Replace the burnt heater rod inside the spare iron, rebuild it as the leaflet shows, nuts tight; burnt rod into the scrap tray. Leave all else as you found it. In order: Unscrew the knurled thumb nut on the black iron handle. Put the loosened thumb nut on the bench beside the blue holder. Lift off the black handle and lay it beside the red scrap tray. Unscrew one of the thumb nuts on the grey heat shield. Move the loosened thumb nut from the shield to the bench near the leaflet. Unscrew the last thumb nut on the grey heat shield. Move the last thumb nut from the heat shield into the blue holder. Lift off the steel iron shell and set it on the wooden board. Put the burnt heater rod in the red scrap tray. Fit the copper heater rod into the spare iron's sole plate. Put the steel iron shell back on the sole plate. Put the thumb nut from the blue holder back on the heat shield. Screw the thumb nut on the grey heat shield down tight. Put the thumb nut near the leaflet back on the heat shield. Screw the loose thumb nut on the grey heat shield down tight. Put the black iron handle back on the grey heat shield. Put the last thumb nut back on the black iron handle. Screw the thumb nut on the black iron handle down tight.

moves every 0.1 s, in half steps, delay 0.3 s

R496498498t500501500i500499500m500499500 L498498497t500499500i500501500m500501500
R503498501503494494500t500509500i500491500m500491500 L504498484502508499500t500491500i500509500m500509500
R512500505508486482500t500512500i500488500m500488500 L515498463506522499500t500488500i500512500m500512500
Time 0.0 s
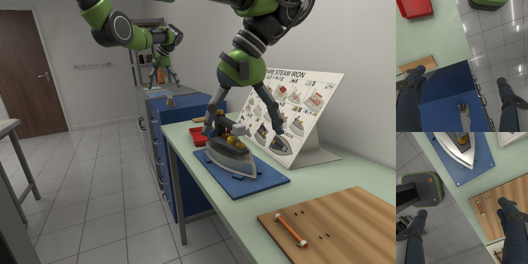C520 R519537352500600500600500493126t500425646i512574647m488574647e461459314 L455533517500600500400500507126t500575645i512426647m488426647e430475440

R520502507513478471500t500511500i500489500m500489500 L525498444508536498500t500489500i500511500m500511500
R523502507515472466500t500510499i500490499m500490499 L531496431503542498500t500489500i500511500m500511500
R519498505512468465500t500511500i500489500m500489500 L532496425500546500500t500489500i500511500m500511500
R511494503508466467500t500511500i500489500m500489500 L534498427497546502500t500489500i500511500m500511500
R504494500506464471500t500512500i500488500m500488500 L535500429497546502500t500489500i500511500m500511500
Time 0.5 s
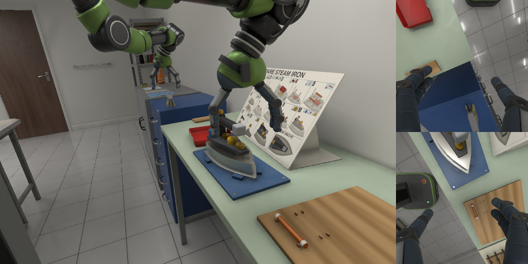C520 R522537354510599505600490501107t500437646i512561647m488561647e458462313 L458533512501600503402500520107t500563646i512439647m488439647e429479435

R498492497503462473500t500511500i500489500m500489500 L535500429497546502500t500489500i500511500m500511500
R493492492499460475500t500511500i500489500m500489500 L535498429498546501500t500489500i500511500m500511500
R487492489497458476500t500511500i500488500m500488500 L535498426498546501500t500489500i500511500m500511500
R482492485494458478500t500512500i500488500m500488500 L534498424500546500500t500488500i500512500m500512500
R476494484492458479500t500512500i500488500m500488500 L534498424500546500500t500494499i500505499m500505499
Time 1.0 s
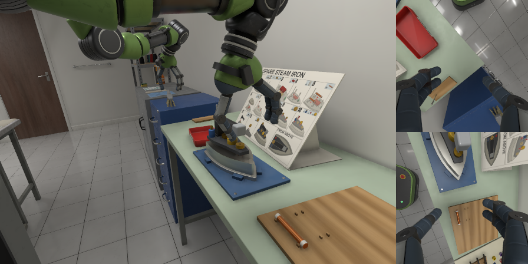C520 R524537355528595515592469524073t500454646i512544647m488544647e449472309 L466533497500600501414500551074t500546646i512455647m488455647e427486422

R472496480491458480500i500493500m500493500 L534498427500546500500t500478494i500517496m500517496
R465498476489458481500t500514497i500489498m500489498 L534498427499546498500t500496499i500503499m500503499
R464498475486458480500t500504500i500496500m500496500 L534498427499546498500t500481495i500515497m500515497
R465498476485460479500t500512497i500490498m500490498 L534498427499546498500t500508503i500496502m500496502
R472498480486460476500t500525490i500480494m500480494 L534498427500546500500
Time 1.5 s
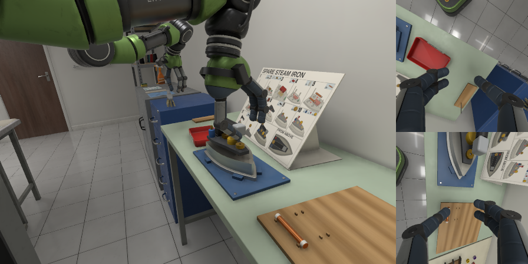C520 R521535352537590522574457552042t500470646i512529647m488529647e439480306 L473533482500600501435499576037t500526643i512472645m488472645e423490411

R482500485489462474500t500498501i500500501m500500501 L535498426500546500500
R488498488488464475500i500506502m500506502 L535500426500546500500
R492498491486464476500 L536498428499546498500
R493496492482464485500 L535500429499546498500
R493496492476464495500 L534498427500546500500
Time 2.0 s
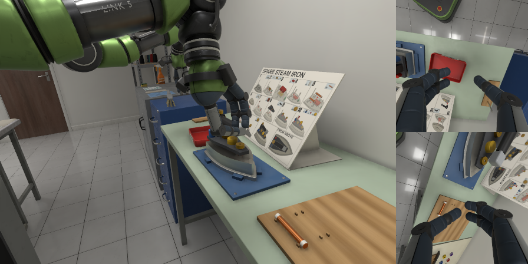C520 R515535348545586525548453574013t500486642i512516645m488516645e427486301 L481533467500600500463499593044t500531646i512470647m488470647e418492402

R496494493473464502500 L534498427500546500500
R496496493472464507500i500501500m500501500 L535498426500546500500
R496496493473462509500 L535498426499546498500
R496496493473462509500 L535500426499548498500
R495496491474462511500 L534498427499546498500
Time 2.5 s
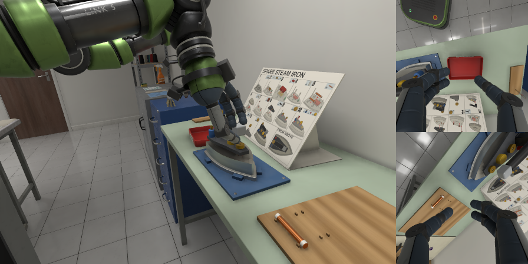C520 R514535347544587524524463590032t500475646i512524647m488524647e423488300 L489533452500600501496499600045t500532646i512470647m488470647e414494397

R495494491474462511500 L534498427500546500500
R496494493475460512500 L534498427500546500500
R494496494478460513500 L534498427500546500500
R496496493478460513500 L535498426499546498500
R496496493480460514500 L535498426499546498500
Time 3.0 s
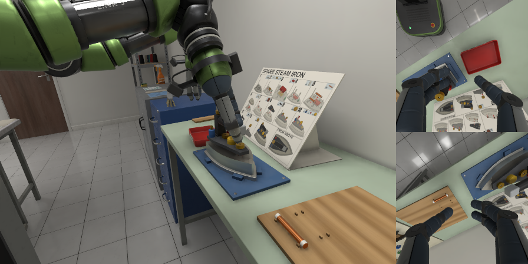C520 R514534345531594517499482598033t500475646i512525647m488524647e426487303 L497533437500600501529499596045t500532646i512470647m488470647e411494394

R496496493480460514500 L535498426499548498500
R495496491481458516500 L534498427499548498500
R495494491484458516500 L534498427498546501500
R495494491484458516500 L535498429498544501500
R496494493487458517500 L532498432500542500500
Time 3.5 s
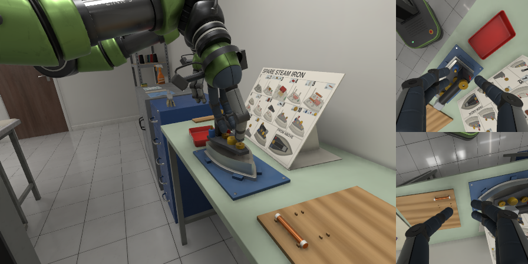C520 R513534344517598510472496596033t500475646i512525647m488525647e428485305 L504533423500600501559499581045t500532646i512470647m488470647e410494392

R496496493487458517500 L528498442499538498500
R497498495490466515500 L519498457499528498500
R497498495 L508498474
hold
hold
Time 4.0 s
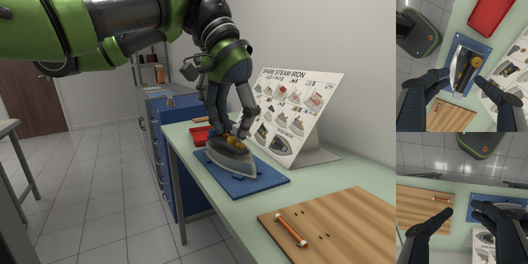C520 R512533343503600502444500583033t500475646i512525647m488525647e430484306 L511533409500600501581500559045t500532646i512470647m488470647e412494392

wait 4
R495498499 L496498498
hold
hold
R496498498
hold
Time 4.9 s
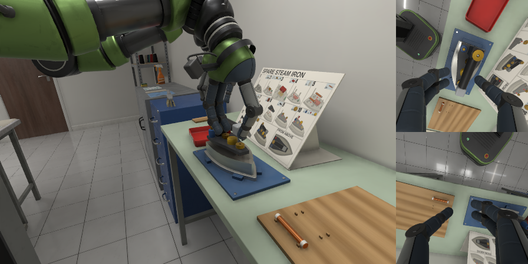C520 R512533342500600500440500580033t500475646i512525647m488525647e431484306 L512533407500600500583500556045t500532646i512470647m488470647e413494391

hold
B500500501
B503503510
B508509525
B512514541
B516519553
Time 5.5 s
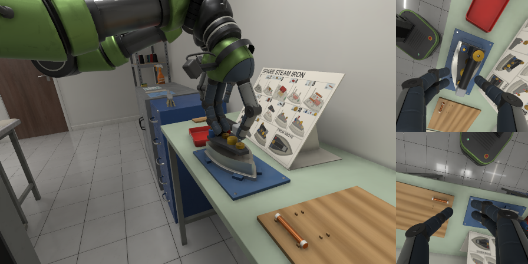C520 R512533343500600500440500580033t500475646i512525647m488525647e431484306 L512533407500600500583500556045t500532646i512470647m488470647e412494391

B519522563
B520525569
B520525571
B519524568
B517521560
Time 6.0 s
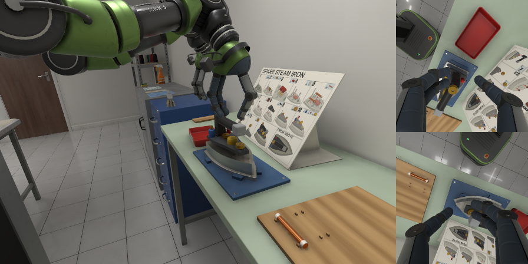C520 R517533381500600500424500565033t500475646i512525647m488525647e445484328 L504533444500600500569500572045t500532646i512470647m488470647e410494408

B514517549
B510512535
L500496493 B505506519
hold
hold
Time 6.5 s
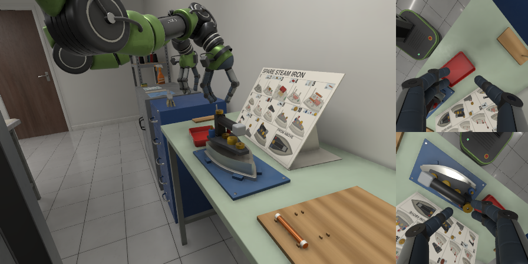C520 R513533418500600500413500549033t500475646i512525647m488525647e454484352 L488533477500600500554500584045t500532646i512470647m488470647e403494422

hold
hold
hold
hold
hold
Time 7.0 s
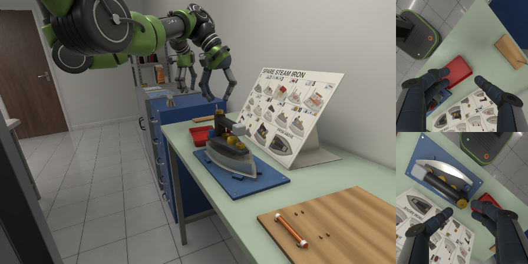C520 R513533418500600500412500548033t500475646i512525647m488525647e454484352 L487533477500600501553500585045t500532646i512470647m488470647e402494423

hold
hold
hold
hold
hold
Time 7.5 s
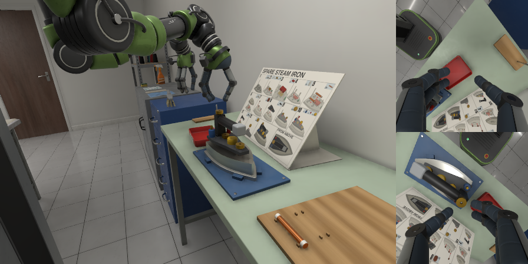C520 R513533419500600500412500548033t500475646i512525647m488525647e454484353 L487533478500600500553500585045t500532646i512470647m488470647e403494423

hold
hold
hold
R501506497 L497520499
R503512498 L496540500
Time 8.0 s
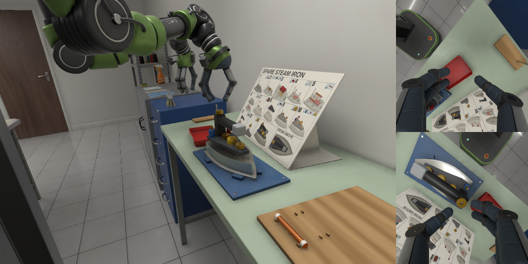C520 R513533419500600500412500548033t500475646i512525647m488525647e454484353 L487533478500600500553500585045t500532646i512470647m488470647e403494423

R506516499 L497550502
R504514500 L497544502
R502510499 L498528501
hold
hold
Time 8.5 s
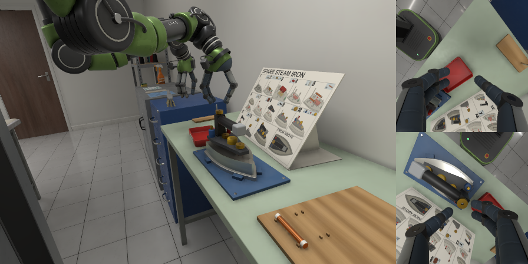C520 R514535419500600500412500548033t500475646i512525647m488525647e455483353 L487539479500600500553500585045t500532646i512470647m488470647e402494423

hold
hold
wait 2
R501514497
R501528497
R500536496
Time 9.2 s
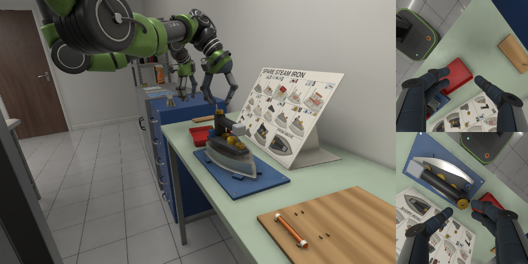C520 R514536419500600500412500548033t500475646i512525647m488525647e455483353 L486542479500600500553500585045t500532646i512470647m488470647e401494423

R498534497
R498524497
R498518497
hold
R499504498
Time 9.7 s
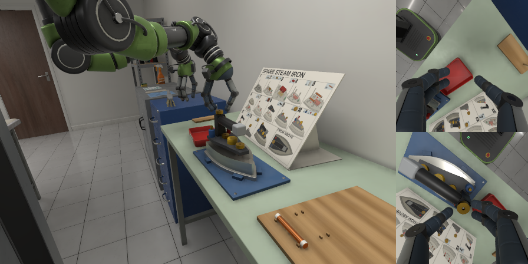C520 R514542419500600500412500548033t500475646i512525647m488525647e455483353 L487542479500600500553500585045t500532646i512470647m488470647e401494423

hold
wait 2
Rt500505500i500495500m500495500
hold
Rt500506500i500495500m500495500
Rt500506500i500495500m500495500
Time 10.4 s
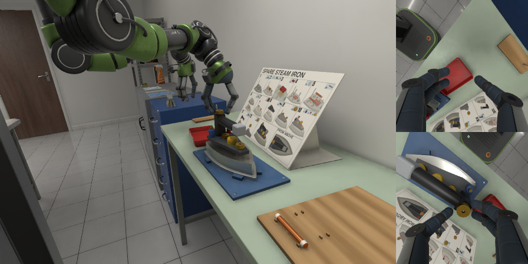C520 R514544419500600500412500548033t500475646i512524647m488524647e455483353 L487542479500600500553500585045t500532646i512470647m488470647e401494423

Rt500505500i500495500m500495500
Rt500506500i500495500m500495500
Rt500507497i500495498m500495498
Rt500520490i500485494m500485494
Rt500531481i500475488m500475488
Rt500534479i500473487m500473487
R499496498500488500500i500473487m500473487
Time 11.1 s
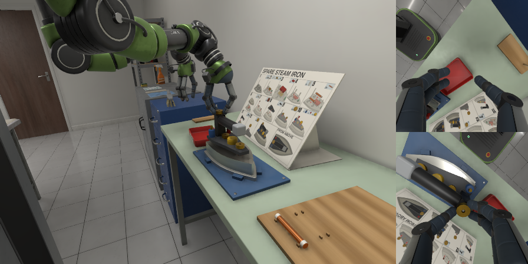C520 R514544419500600500412500548018t500483646i512518647m488518647e455483353 L486542479500600500553500585045t500532646i512470647m488470647e401494423

R497496499499470498500t500531481i500473487
R497496499499454498500
R497496499499446498500
R497496499502444499500
R499496498502442499500
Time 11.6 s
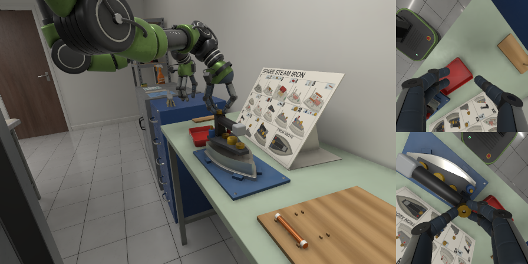C520 R515544419500600500410500543013t500486644i512516646m488516646e455484352 L487542479500600500553500585045t500532646i512470647m488470647e401494422

R499496498502442499500
R499496498502442499500
R497496499502442499500
R497496499502442499500
R499496498501450497500
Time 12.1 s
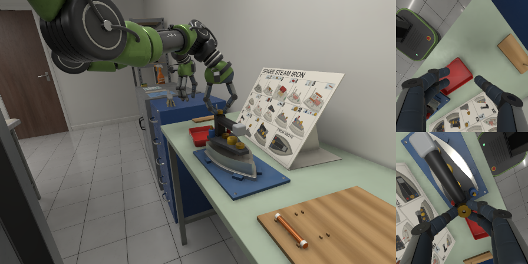C520 R515544420500600500400500504013t500486644i512516646m488516646e452487347 L487542479500600500553500585045t500532646i512470647m488470647e401494422

hold
hold
R498496497500496500500
hold
hold
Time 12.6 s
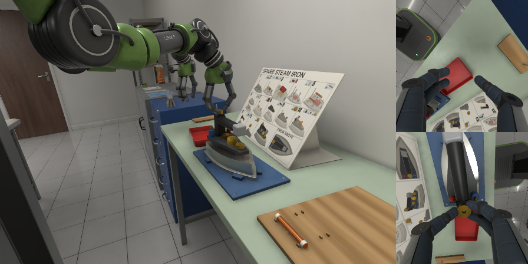C520 R515544420500600500405500468013t500486644i512516646m488516646e450489342 L487542479500600500553500585045t500532646i512470647m488470647e401494423

Rt500524488i500479491m500479491
R498494497t500508497i500493498m500493498
R498492497t500499500i500501500m500501500
R498490497t500498500i500502500m500502500
R496480498t500498500i500503500m500503500
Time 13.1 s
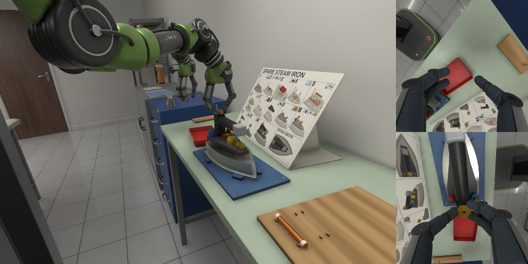C520 R514544420500600500406500466014t500485644i512516646m488516646e450489342 L487542479500600500553500585045t500532646i512470647m488470647e401494423

R495470496t500497499i500503499m500503499
R495474496
Rt500497500i500502500m500502500
Rt500497501
R498498497t500497502i500501501
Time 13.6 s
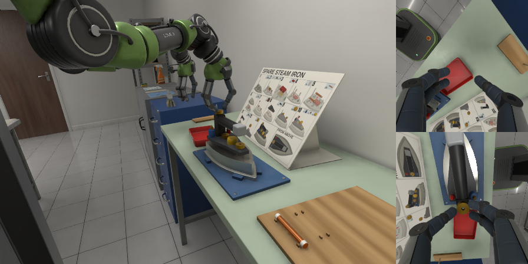C520 R514541420500600500406500466022t500481644i512520646m488520646e450489342 L487542479500600500553500585045t500532646i512470647m488470647e401494423

Rt500497501m500501500
Ri500501500
R499498498500512500500t500505500i500495500m500496500
R499498498500534500500t500505500
R497500499500556500500
R499500498500568500500t500505500i500495500m500496500
R499498498500572500500t500505500i500495500m500496500
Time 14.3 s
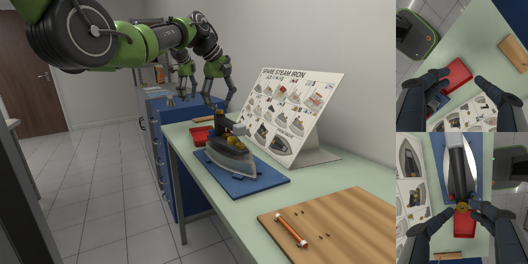C520 R514540420500600500405500468027t500478645i512521647m488522646e450489342 L487542479500600500553500585045t500532646i512470647m488470647e402494423

R499498498499572498500t500505500i500495500m500496500
R499498498499572498500t500505500i500495500m500496500
R499498498499572498500i500496500m500496500
R499498498500572500500m500496500
R498498497500572500500t500504499i500497499
